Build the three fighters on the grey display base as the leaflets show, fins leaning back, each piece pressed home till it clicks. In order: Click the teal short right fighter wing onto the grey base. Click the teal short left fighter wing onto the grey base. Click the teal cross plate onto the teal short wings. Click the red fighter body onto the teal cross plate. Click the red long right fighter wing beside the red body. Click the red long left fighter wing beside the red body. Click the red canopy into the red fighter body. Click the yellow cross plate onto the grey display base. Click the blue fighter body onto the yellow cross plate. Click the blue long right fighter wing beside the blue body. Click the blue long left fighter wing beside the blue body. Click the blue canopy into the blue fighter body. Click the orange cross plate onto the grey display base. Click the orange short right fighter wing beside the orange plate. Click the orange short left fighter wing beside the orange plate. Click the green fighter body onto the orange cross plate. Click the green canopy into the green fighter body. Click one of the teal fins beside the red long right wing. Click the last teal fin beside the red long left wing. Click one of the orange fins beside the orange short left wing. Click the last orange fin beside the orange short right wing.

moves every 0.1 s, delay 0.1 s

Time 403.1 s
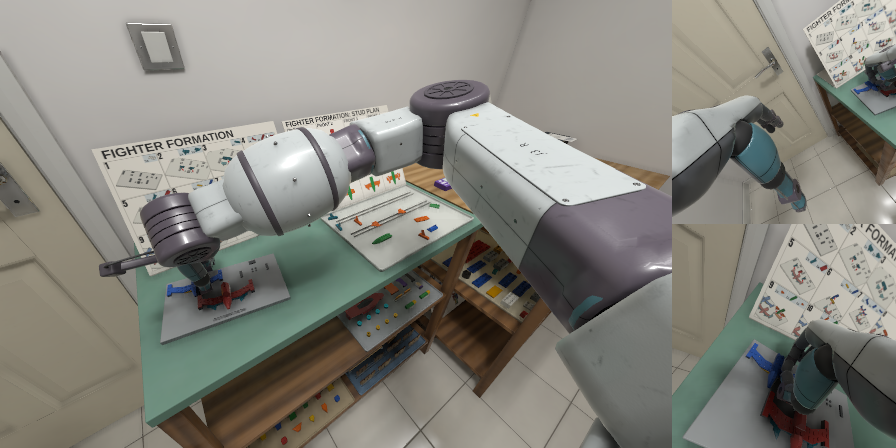C535 R430613348499600500457499590000t524550632i528564633m509556579e548532363 L380554258500600501556501417119t522514652i530370654m506370654e361540133 E466536

R500498500t501503499i500498500m500499503
R500494500t501498500i500503501m500500507
R501488500t500495501i499507501m500499507
R502482500m500500510e504487499
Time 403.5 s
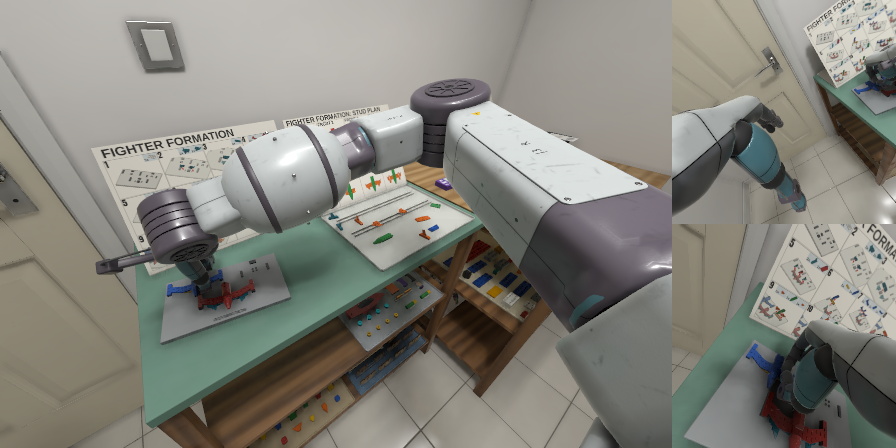C535 R430611347500600500457500590000t524549633i528566635m509555582e548531362 L380554258500600500556500417119t522514652i530370654m506370654e361540132 E466536

R508476503m500499508e512484499
R516473507t500499500i500501500m500500506e522484499
R530476512500499501500e538490499
R542483516i500499500e553495499
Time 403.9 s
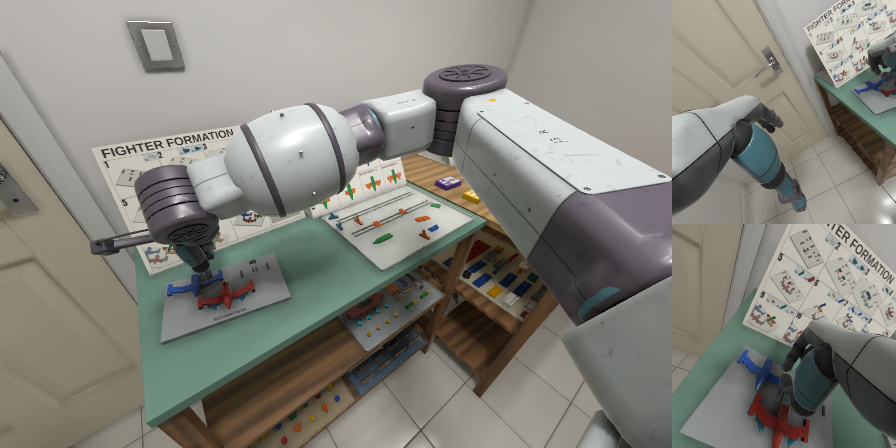C535 R434602349500600500457500590000t524545633i527572635m509554592e553526362 L380554258500600500556500417119t522514652i530370654m506370654e361540132 E466536

R550491519499499501500e562502496
R551494520500498501500e565503493
R552499520500498501500e564505489
R552500520t500501500e565507486
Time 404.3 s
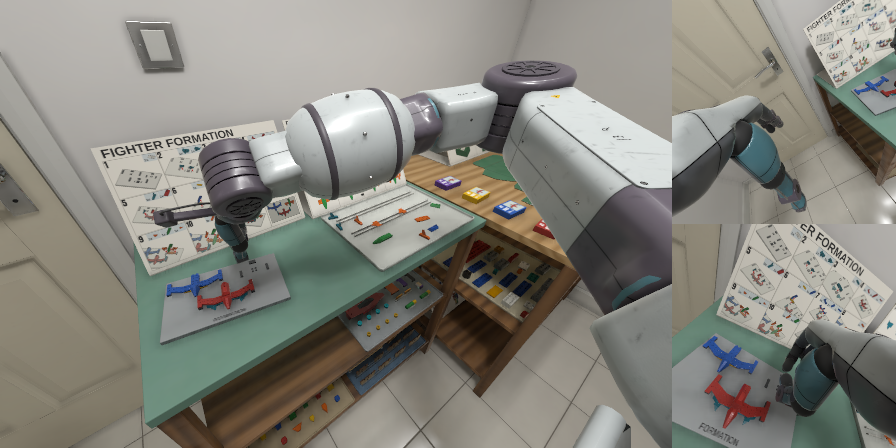C535 R452597356498600500455499589000t524545633i527571635m509554593e577525360 L380554258500600501556501417119t522514652i530370654m506370654e361540132 E466536

R552500520499499501500e563509482
R552500520499498502500e564513478
R552500520500498502500e562514474
R553501520500498502500e560514470
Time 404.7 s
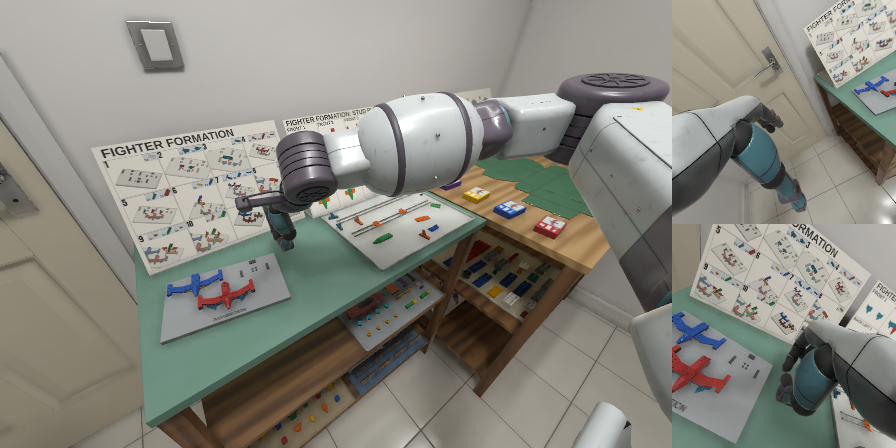C535 R474597364496600500453498588000t524546633i527571635m509554593e604529353 L380554258500600501556501417119t522514652i530370654m506370654e361540132 E466536

R552501520499498501500e557513467
R552500520499498501500e554513465
R552501520500498502500e551515463
R552500521500498502500
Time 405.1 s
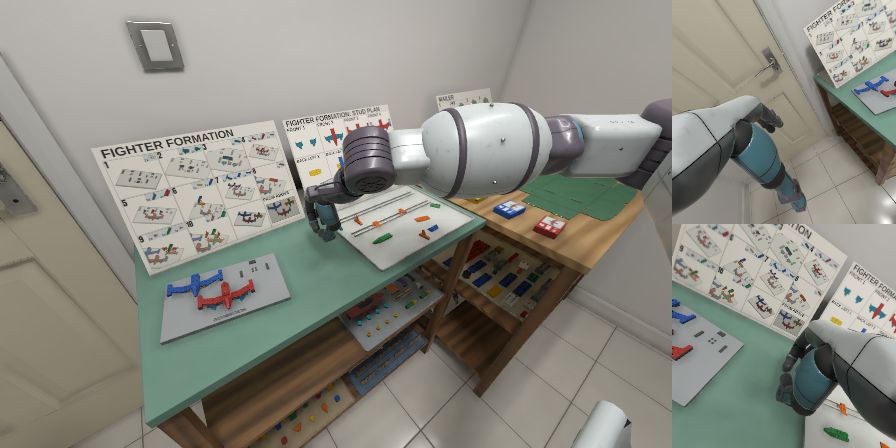C535 R496597373494600499450497587000t524546633i527571635m509554593e628535339 L380554258500600501556501417119t522514652i530370654m506370654e361540132 E466536

R552500521500498502500
R552500520499498502500
R552501520499498502500
R552500520500498502500
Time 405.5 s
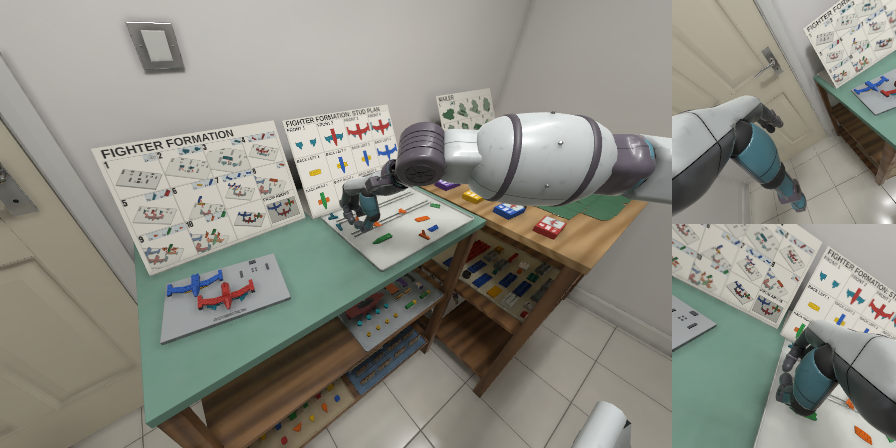C535 R518597381490600499448496585000t524546633i527571635m509554593e647541323 L380554258500600501556501417119t522514652i530370654m506370654e361540132 E466536

R553500520500498502500
R552500520e522514466
R552500521499499501500e518514470
R551500521499498501500e516512473
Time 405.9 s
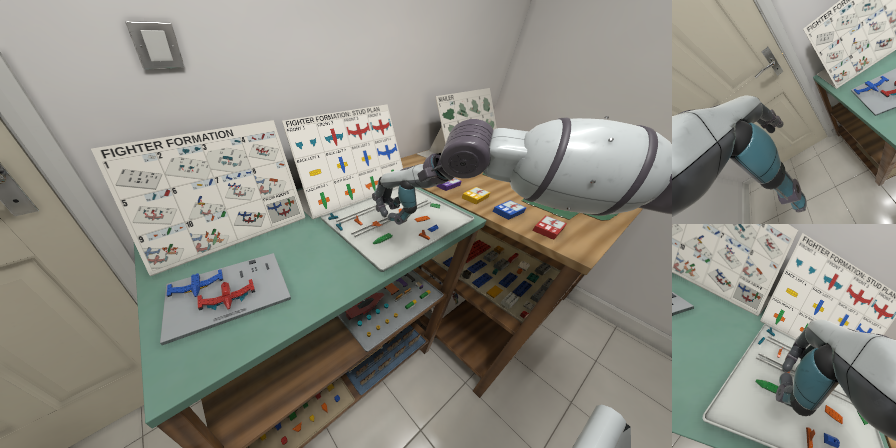C535 R539597389488599499445494584000t524546633i527571635m509554593e658546308 L380554258500600501556501417119t522514652i530370654m506370654e361540132 E466536

R552500521500498502500e513509475
R552503519e511507478
R550504519500499501500e509507481
R546508518e506507486
